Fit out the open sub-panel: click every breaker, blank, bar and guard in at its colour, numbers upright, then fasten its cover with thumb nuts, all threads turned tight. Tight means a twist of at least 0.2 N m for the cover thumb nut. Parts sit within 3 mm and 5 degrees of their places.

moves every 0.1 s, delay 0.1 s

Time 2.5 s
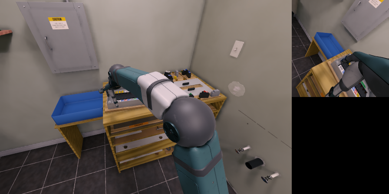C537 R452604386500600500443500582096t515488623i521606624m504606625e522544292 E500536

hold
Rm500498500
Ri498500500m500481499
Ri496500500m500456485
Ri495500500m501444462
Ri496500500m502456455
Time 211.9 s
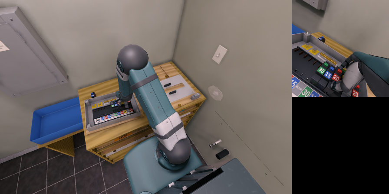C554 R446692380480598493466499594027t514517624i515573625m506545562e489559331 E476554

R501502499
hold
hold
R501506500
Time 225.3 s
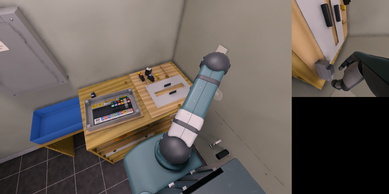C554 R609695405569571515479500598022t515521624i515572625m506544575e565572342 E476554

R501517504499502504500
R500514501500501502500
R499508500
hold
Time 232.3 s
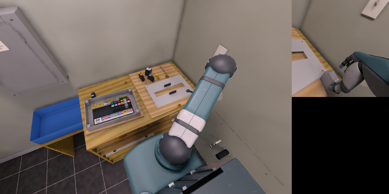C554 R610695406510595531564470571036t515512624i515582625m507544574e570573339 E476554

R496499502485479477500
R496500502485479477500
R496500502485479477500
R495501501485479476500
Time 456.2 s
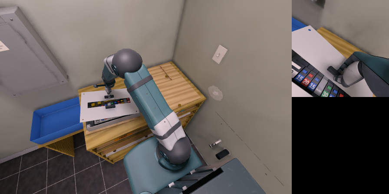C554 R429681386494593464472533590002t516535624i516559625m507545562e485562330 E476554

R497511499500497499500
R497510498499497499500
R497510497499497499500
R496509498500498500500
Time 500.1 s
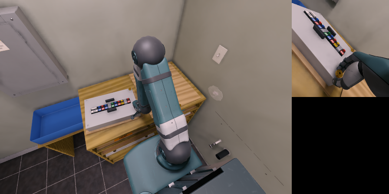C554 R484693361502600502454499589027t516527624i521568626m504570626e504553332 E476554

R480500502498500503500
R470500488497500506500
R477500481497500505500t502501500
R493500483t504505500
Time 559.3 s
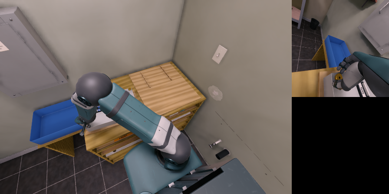C554 R395693329500600500407500538029t513524624i521568625m504567625e464564306 E476554

R516500511502500499500t501502500
R518500536505500498500
R507501532
R493501513
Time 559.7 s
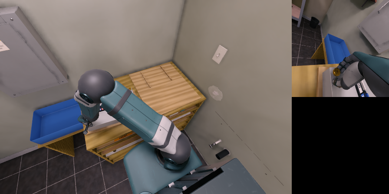C554 R401693335502600503408500538027t515527624i521570625m504568625e466563307 E476554

R484499488498500501500
R484499472496500502500
R495500471496500502500t502501500
R506500482t504504500
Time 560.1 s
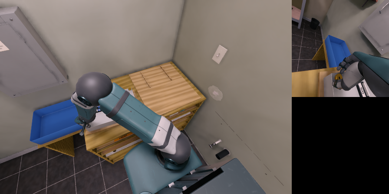C554 R395693329500600500407500538028t514524624i521568625m504567625e464564306 E476554

R516500511502500500500t501501500
R518499535505500498500
R507501532
R493501513
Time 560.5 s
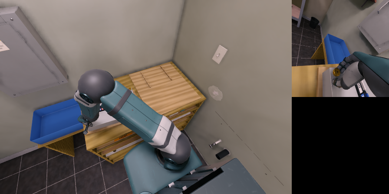C554 R401693335502600503408500538028t515526624i521569625m504568625e466563307 E476554

R484500488498500501500
R484499471496500502500
R495499471496500502500
R506500482t503505500
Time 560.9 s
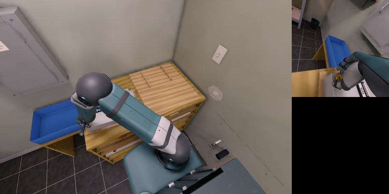C554 R395693329500600500407500538029t514524625i521568625m504567625e464564306 E476554

R516500511502500499500t501502500
R519500535505500498500
R507501532
R493501513
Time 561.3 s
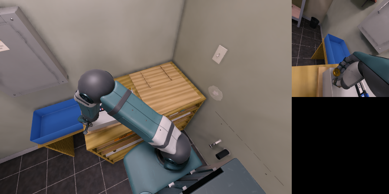C554 R401693335502600503408500538027t515527624i522570625m504568625e466563307 E476554

R484499489498500501500
R485499472496500502500
R495500470496500502500
R506500482
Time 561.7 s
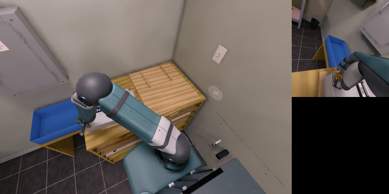C554 R395693329500600500408500538028t514524625i521568625m504567625e464564306 E476554

R516500511502500499500
R519499536505500498500
R507500532504500498500
R492501513501500499500
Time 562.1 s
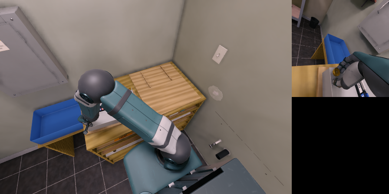C554 R401693335501600504408500538027t515526624i521569625m504568625e466563307 E476554

R483500488498500501500
R485500471496500502500
R496500470496500502500
R506500482t505505499
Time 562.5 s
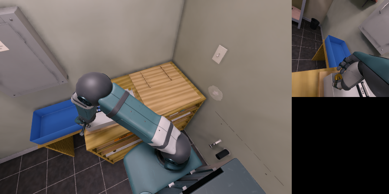C554 R395693329500600500407500538029t513524625i521568625m504567625e464564306 E476554

R516500511502500499500
R519499535505500498500t500501500
R507500532t499500500
R492501513
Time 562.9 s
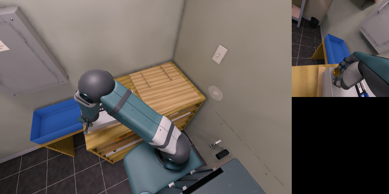C554 R401693335501600504408500538027t516527624i521570625m504568625e466563307 E476554

R484500488498500501500
R484500472496500502500
R493499474496500501500t504501500
R500499485t506505500
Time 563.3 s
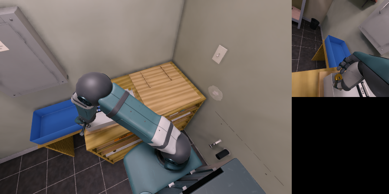C554 R396693331500600501407500538031t510522624i521568625m504567625e464564306 E476554

R506500502500500500500t502502500
R509500514502500500500
R506500513
hold
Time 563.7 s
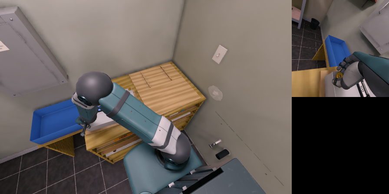C554 R397693331500600501408500538026t515527624i521568625m504567625e464564305 E476554

hold
R501500501500500500500
hold
hold
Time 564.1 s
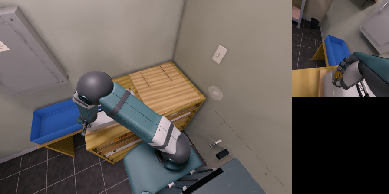C554 R398693332501600501408500538026t515527624i521568625m504567625e465564306 E476554

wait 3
R501497500
R501494500
R500491500
R500491500
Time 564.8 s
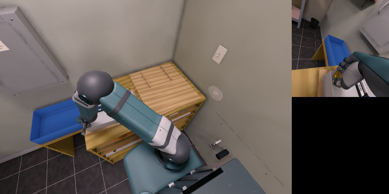C554 R398692332501600501408500538026t515527624i521568625m504567625e466563306 E476554

hold
hold
hold
Rt500499500i500502501
Rt500491502i499511503m500493496
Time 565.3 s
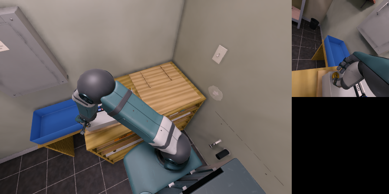C554 R398690332501600501408500538026t515527624i521568625m504567625e467561305 E476554

Rt500477502i497525502m501481478
Rt500467500i495532499m501478462
Rt500469497i495527496m501486459
Rm500494474
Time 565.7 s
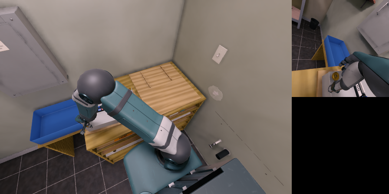C554 R398690332501600501408500538047t515507627i519589628m505550605e467561305 E476554

Rm501498486
Rm500499493
hold
R500499500501498500500t500511501i500489501
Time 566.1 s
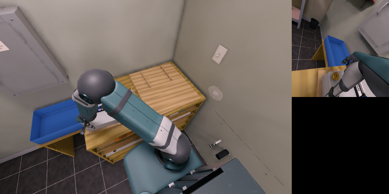C554 R398690332501600501408500538071t515488623i515605624m506544576e467561305 E476554

R500499500504494499500
R500499499509488499500t500515501i500485501
R501498498514482498500t500512500i500487500
R501498498517478497500t500513500i500487500
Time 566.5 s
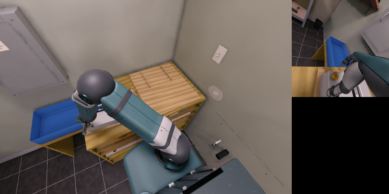C554 R398689332501599511404498526052t515501624i515591625m506544574e467561305 E476554

R501498497518476497500t500513500i500488500
R500499498516480498500t500512500i500488500
R500499499512486498500t500511500i500489500
R501500499507491499500t500509500i500495500
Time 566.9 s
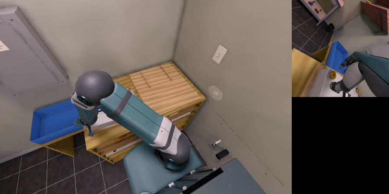C554 R398688332498595532400499498032t515514624i515578625m506544574e466560303 E476554

Rt500502500i500496500
Rt500502500
Ri500497500
R500500500500500500500t500507499i500492499m501500498
R500502500t500504499i500496499m501500500
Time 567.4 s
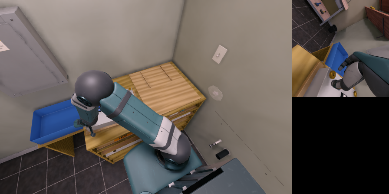C554 R398688332496592538400500490021t515521625i516571625m506544574e466560303 E476554

R500507500t500501500i499501500
R500511500m500500501
R500512500
R501509500
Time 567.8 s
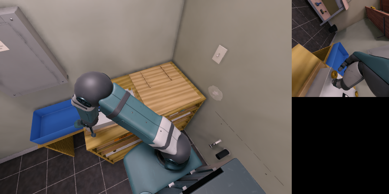C554 R398691332496592538400500490017t515524624i515569625m507544574e465562303 E476554

Rt500499500i500501500
hold
Rt500505500i500495500
Rt500505500i500495500
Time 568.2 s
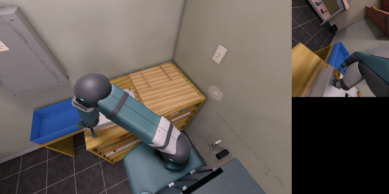C554 R398693332496592538400500490019t515523624i515571625m507544574e464564304 E476554

hold
Rt500504500i500495500
Rt500504500i500495500
Rt500501500i500499500
Rt501508498i502492498m500500499
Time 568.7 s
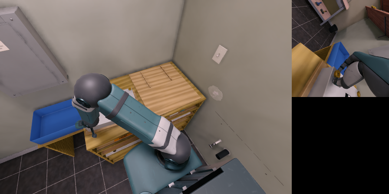C554 R398693332496592538400500490011t515528625i515565626m507544574e464564304 E476554

Rt502516495i503485495m500500497
R500500500499501500500t502520493i503480493
R499500501497503500500m500500497
R499500501495506500500t501520494i503479493m500500497
R499500501493507500500t501517495i503483494m500500497
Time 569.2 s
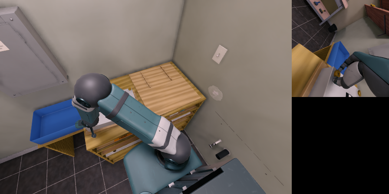C554 R398693332498593536400500494009t516530624i515564625m507544571e464564304 E476554

R499500501493508500500t501511497i502489497m500500497
R500500502493508500500t501509498i501492498m500500497
R500500502494508500500m500500497
R500500502494507500500m500500497
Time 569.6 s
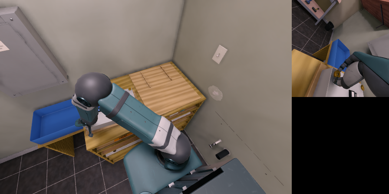C554 R398693332501596528400500504009t514529624i516563625m507544568e464564305 E476554

R500500502494508500500t502512497i501490497m500500497
R500500502494508501500t504515496i502488496
R500500502494508501500t504517495i502486495m500501498
R501500502495508501500t505519494i502484495
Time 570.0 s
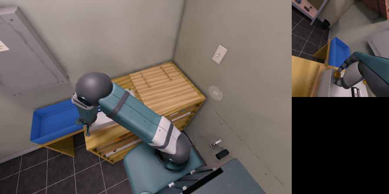C554 R398693332503598518401500516009t513529624i516563625m507544564e464564305 E476554

R501500502495508501500t505521493i502483494
R501499502495508501500t506522493i502482494
R501499503495508502500i503482494
R501500503495508502500t507521493
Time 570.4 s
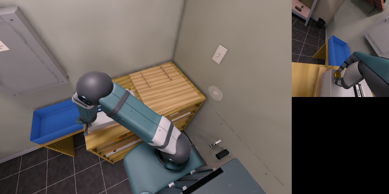C554 R398693332503599510403500526009t512530624i515563625m507545563e465564306 E476554

R501500502495508502500
R501500502495508502500
R501500502495508502500
R501500502495508502500
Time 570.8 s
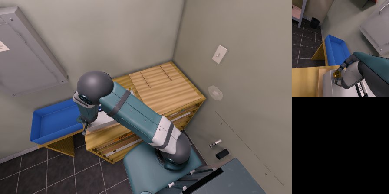C554 R398693332500600502408500538009t512530624i516563625m507545563e465564306 E476554

R501500502495508502500t508521493
R501500502495508502500
R501500502495508502500
R502500502495508503500
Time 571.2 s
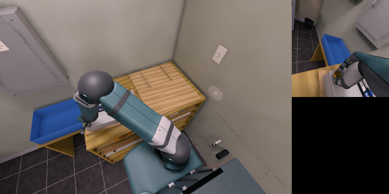C554 R398693332498600495412500547009t512530624i517563625m507545563e465564307 E476554

R502500502495508503500
R502500502495508503500t510521493
R502500502495508503500
R502500502495508504500
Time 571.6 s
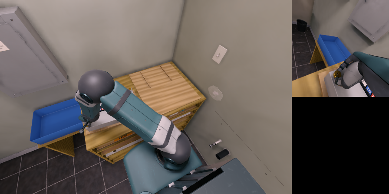C554 R398693332493599489418500557009t512530624i517563625m507545563e465564307 E476554

R502500502495508504500
R502500502495508504500
R502500502495508504500
R502500502495508504500
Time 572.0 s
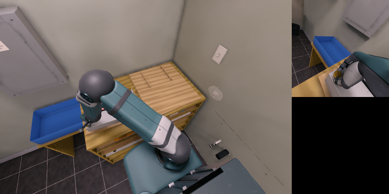C554 R398693333485597483426500567009t513530624i517563625m507545563e465564308 E476554

R502500502495508505500
R503500502496508505500t511521493
R503500502496508505500
R502501502497505503500
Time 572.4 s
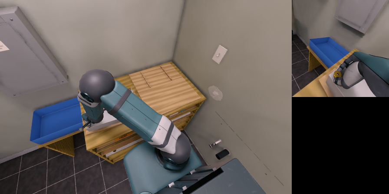C554 R398693333477595479433500574009t513530624i517563625m507545563e465564309 E476554

hold
hold
Rt506511497i500490497
R501500502t500499500i500499500
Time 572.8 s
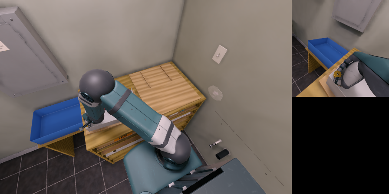C554 R398693333474594478436500577009t513531624i517564625m507545563e465564309 E476554

Rt500498500i500502500
Rt500496500i500504500
Rt501494500i500506500m500499503
Rt502493500i499506499m500499506
Rt503493501i499503500
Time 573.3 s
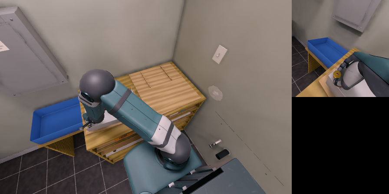C554 R399693333474594478436500577014t513527624i517568626m507545563e465564309 E476554

Rt502496501m499500506
Rt501500500m499500506
Rt500502500
R500500500m500500502
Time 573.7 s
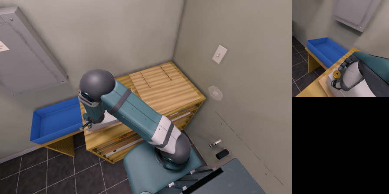C554 R399693333474594478436500577022t515521625i516571626m506544571e465564309 E476554

Rm500500501
Rm500500501
R500500500501498499500
R499500499504494496500
R497499498508487493500
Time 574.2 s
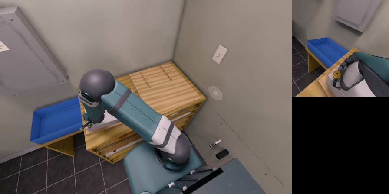C554 R399693333474594479436500576020t515523624i516571626m506543574e465564309 E476554

R496499497512479489500i499499500
R496499497515474488500
R497499497517472489500
R498500497518472491500
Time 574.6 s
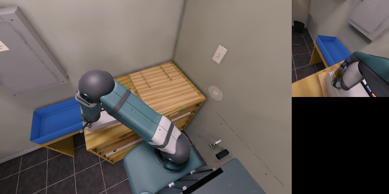C554 R398693333490599487420499560019t515523624i515571626m506543574e465564308 E476554

R498500496519471492500
R500500495520472494500
R501501496521473497500
R501501496519477498500
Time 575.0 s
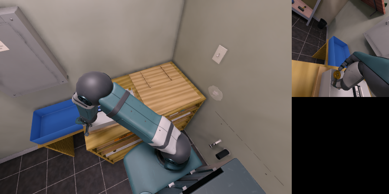C554 R398693332503598517402500517019t515523624i515571626m506543574e465564305 E476554

R501501497514483499500
R500501498508490500500t500505500i500494500
hold
R500500500501499500500t500505500i500493500
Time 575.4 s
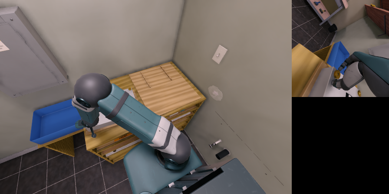C554 R398693332497593538400500491018t515523624i515570626m506543574e464564304 E476554

Rt500505500i500493500
Rt500504500i500495500
Rt500501500
Rt501508498i502489497m500500499
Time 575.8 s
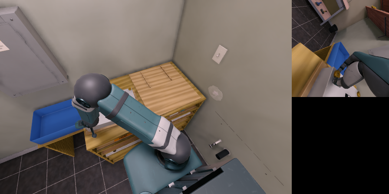C554 R398693332496592539400500490011t515528625i515565626m506543574e464564304 E476554

Rt502516495i503482493m500500497
Rt502521493i504477491
Rm500500497
R501500500498502500500t503522493i504478492m500500497
R501500501495505500500m500500497
R500500502494507499500m500500497
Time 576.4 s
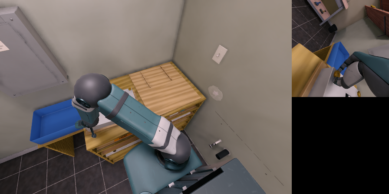C554 R398693332497593537400500492009t514529624i515562626m506544570e464564304 E476554

R500500502493508499500
R501500501493508500500m500500497
R501500502493508500500
R501500502494508500500
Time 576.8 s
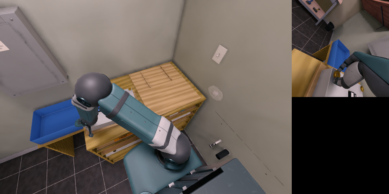C554 R398693332501596528400500504009t513529624i516562626m506544567e464564304 E476554

R501500502494508500500t506522493m500500497
R501500502494508500500
R501500502494508500500
R501500503494508501500t508522493m500501499
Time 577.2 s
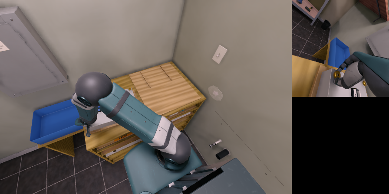C554 R398693332503598519401500515009t511529624i517562626m506544564e464564305 E476554

R501500503494508501500
R502500503494508501500
R502500503495508501500t511522493
R502500503495508501500
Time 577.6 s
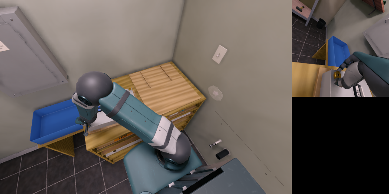C554 R398693332502599511403500526009t510529624i517562626m506545563e465564305 E476554

R502500503494508501500
R502500503494509501500t513523493
R502500503495509502500
R503500503495508502500t515523492
